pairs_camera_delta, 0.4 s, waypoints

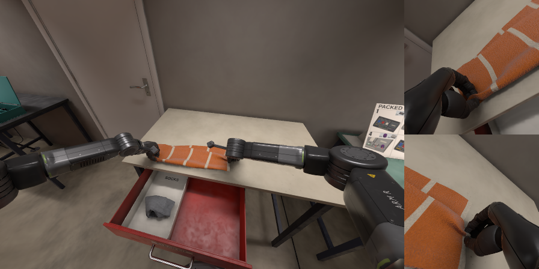R 145 133 710, 0 76 65, 32 -62 72, 3, tips 15 37 124, 21 55 126, 4 54 125, -12 55 122, -28 51 110. L -250 126 707, 1 77 63, -21 62 -76, 2, tips 18 -43 123, 22 -61 124, 8 -59 127, -12 -53 122, -28 -56 109. Base. Camera 712, 0 -78 -63

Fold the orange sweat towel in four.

R: position x=-1 y=-6 z=-2 rotation rx=-0.2 ry=+0.0 rz=-0.1 grip=-3 thumb thumb_x=+1 thumb_y=+5 thumb_z=+0 index index_x=+0 index_y=-4 index_z=-1 middle middle_x=+0 middle_y=-7 middle_z=+0 ring ring_x=+0 ring_y=-8 ring_z=+0 little little_x=+0 little_y=-2 little_z=+0 | L: position x=-1 y=+4 z=+2 rotation rx=-0.4 ry=-0.4 rz=+0.1 grip=-2 thumb thumb_x=+4 thumb_y=-36 thumb_z=-23 index index_x=-2 index_y=+18 index_z=-8 middle middle_x=-3 middle_y=+17 middle_z=-8 ring ring_x=+0 ring_y=-1 ring_z=+0 | base forward=+0 left=+0 turn_left=+0.0
